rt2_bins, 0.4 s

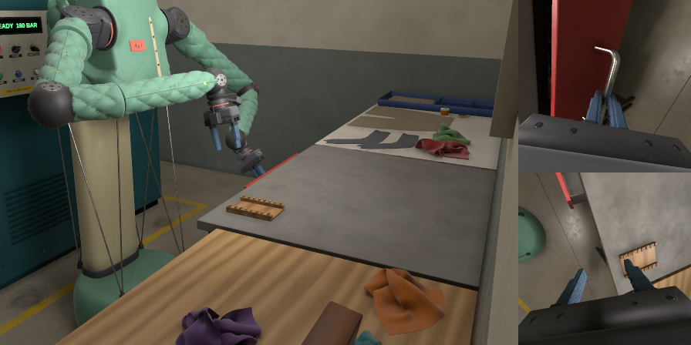R 641 -166 961, 25 -1 -97, 97 0 25, 68. L 555 235 704, 66 3 -75, -75 -6 -66, 12. Base. Camera 1506 -1450 1393, -48 82 -32, 86 51 2

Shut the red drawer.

0 128 128 128 128 128 128 97 146 129 129 128 128 128 255 128 128 128
